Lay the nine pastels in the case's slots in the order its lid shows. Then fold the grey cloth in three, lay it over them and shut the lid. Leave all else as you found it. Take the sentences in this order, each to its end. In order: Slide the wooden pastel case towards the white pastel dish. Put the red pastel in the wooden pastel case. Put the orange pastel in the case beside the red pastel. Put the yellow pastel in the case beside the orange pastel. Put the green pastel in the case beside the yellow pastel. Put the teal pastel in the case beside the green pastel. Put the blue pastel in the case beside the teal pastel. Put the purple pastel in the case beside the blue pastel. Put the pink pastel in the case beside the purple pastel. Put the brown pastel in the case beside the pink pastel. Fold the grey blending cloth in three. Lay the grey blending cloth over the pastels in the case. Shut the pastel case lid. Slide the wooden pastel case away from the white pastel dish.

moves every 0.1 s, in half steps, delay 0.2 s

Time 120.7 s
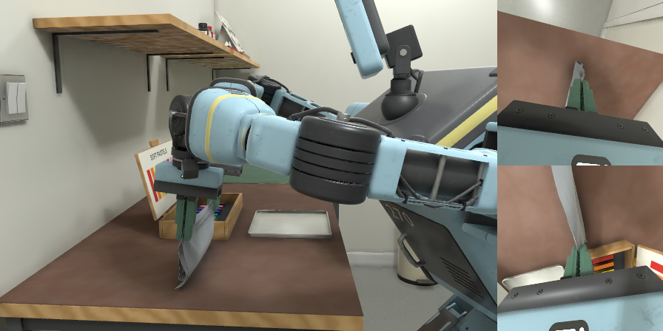C509 R478554502484599501402484510003e510496575 L470555449483598501402483509003e528514391

R462452550501496520500e522498537 L476450547501496520500
R453474568501496518500e524512551 L471474565501496520500
R449488576501496518500 L469488575501496518500
R449494574503496518500 L469492575503496516500
R457496564503496516500 L475496565503496514500
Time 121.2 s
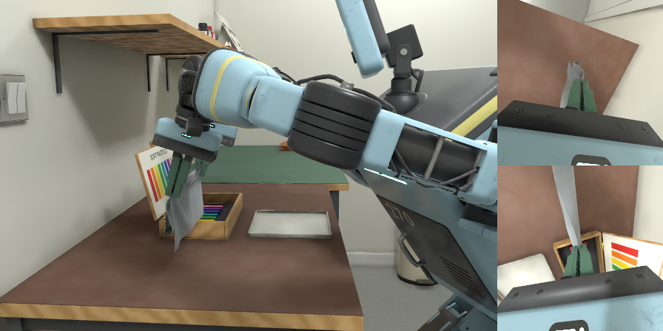C509 R469542514468595501405468506003e517496586 L463543461467594501406467506003e527507402

R466496552501498512500 L480498551501498512500
R481498529 L489498528
R494500508500500502500
L500500498
hold
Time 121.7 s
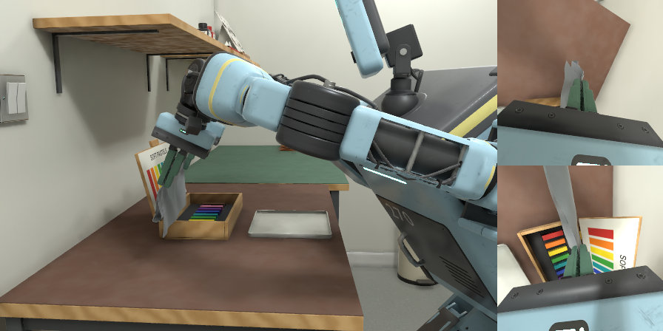C509 R459541528458591501409458503003e520499594 L458542474458591501409458503003e525507412

hold
hold
L500500500
hold
B499498500
